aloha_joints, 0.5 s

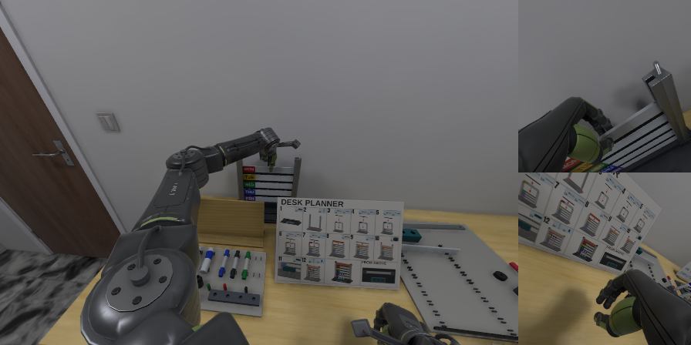R joints 72 22 -99 115 32 -72 78, 411 30 113, 1 1 -100, 91 42 1, 11, tips 15 34 125, 24 60 125, 6 60 125, -10 40 66, -21 39 60. L joints 85 67 -83 65 54 -63 55, 565 619 247, 6 6 -100, -65 -75 -8, 4, tips 15 -37 124, 25 -55 125, 6 -56 125, -10 -43 56, -22 -41 51. Torso joints 464. Base. Head 52 32. Camera 78 74 675, 52 67 -53, 79 -61 0
[1.477, 1.175, -1.451, 1.138, 0.948, -1.106, 0.955, 0.04, 0.015, -0.037, 0.124, 0.025, -0.055, 0.125, 0.006, -0.056, 0.125, -0.010, -0.043, 0.056, -0.022, -0.041, 0.051, 1.265, 0.390, -1.721, 2.007, 0.555, -1.265, 1.361, 0.12, 0.015, 0.034, 0.125, 0.024, 0.060, 0.125, 0.006, 0.060, 0.125, -0.010, 0.040, 0.066, -0.021, 0.039, 0.060, 0.464, 0.000, 0.000, 0.000, 0.915, 0.553]

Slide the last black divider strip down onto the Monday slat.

[1.512, 1.197, -1.432, 1.198, 0.943, -1.172, 0.955, 0.10, 0.015, -0.034, 0.124, 0.024, -0.060, 0.125, 0.006, -0.059, 0.125, -0.010, -0.041, 0.062, -0.022, -0.039, 0.055, 1.278, 0.391, -1.707, 2.018, 0.577, -1.278, 1.355, 0.12, 0.015, 0.033, 0.125, 0.024, 0.060, 0.125, 0.006, 0.060, 0.125, -0.010, 0.040, 0.066, -0.021, 0.039, 0.060, 0.464, 0.000, 0.000, 0.000, 0.915, 0.553]
